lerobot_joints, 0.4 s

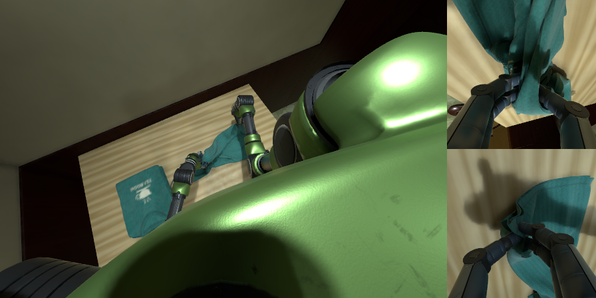R joints 24 4 89 10 -68 158, 473 -389 112, -22 1 -98, -97 6 22, 0, tips 0 -8 144, 12 4 146, -12 5 146. L joints -40 -18 103 3 -28 -157, 360 -66 116, 5 -43 -90, 91 -34 22, 5, tips 0 18 144, 12 -5 147, -12 -4 146. Torso joints 795. Base. Camera 83 -29 975, 31 -19 -93, -52 -85 0
{"right_j1.pos": 24.3, "right_j2.pos": 3.8, "right_j3.pos": 89.4, "right_j4.pos": 10.2, "right_j5.pos": -67.7, "right_j6.pos": 157.6, "right_grip.pos": 0, "right_thumb_x.pos": 0.0, "right_thumb_y.pos": -8.1, "right_thumb_z.pos": 144.0, "right_index_x.pos": 11.5, "right_index_y.pos": 4.4, "right_index_z.pos": 145.6, "right_middle_x.pos": -11.5, "right_middle_y.pos": 4.8, "right_middle_z.pos": 145.7, "left_j1.pos": -39.7, "left_j2.pos": -17.6, "left_j3.pos": 102.7, "left_j4.pos": 2.8, "left_j5.pos": -28.2, "left_j6.pos": -156.6, "left_grip.pos": 4, "left_thumb_x.pos": 0.0, "left_thumb_y.pos": 18.3, "left_thumb_z.pos": 144.3, "left_index_x.pos": 11.5, "left_index_y.pos": -4.5, "left_index_z.pos": 147.3, "left_middle_x.pos": -11.5, "left_middle_y.pos": -3.8, "left_middle_z.pos": 146.2, "t1.pos": 795.0, "forward.pos": 0.0, "left.pos": 0.0, "turn_left.pos": 0.0}

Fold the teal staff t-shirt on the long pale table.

{"right_j1.pos": 24.4, "right_j2.pos": 3.6, "right_j3.pos": 89.6, "right_j4.pos": 10.3, "right_j5.pos": -67.7, "right_j6.pos": 157.4, "right_grip.pos": 0, "right_thumb_x.pos": 0.0, "right_thumb_y.pos": 18.0, "right_thumb_z.pos": 127.5, "right_index_x.pos": 11.5, "right_index_y.pos": -16.2, "right_index_z.pos": 134.0, "right_middle_x.pos": -11.5, "right_middle_y.pos": -16.1, "right_middle_z.pos": 133.8, "left_j1.pos": -42.3, "left_j2.pos": -18.2, "left_j3.pos": 104.6, "left_j4.pos": -1.5, "left_j5.pos": -29.3, "left_j6.pos": -151.5, "left_grip.pos": 0, "left_thumb_x.pos": 0.0, "left_thumb_y.pos": -8.9, "left_thumb_z.pos": 130.4, "left_index_x.pos": 11.5, "left_index_y.pos": 18.7, "left_index_z.pos": 133.9, "left_middle_x.pos": -11.5, "left_middle_y.pos": 18.1, "left_middle_z.pos": 133.5, "t1.pos": 795.4, "forward.pos": 0.0, "left.pos": 0.0, "turn_left.pos": 0.0}
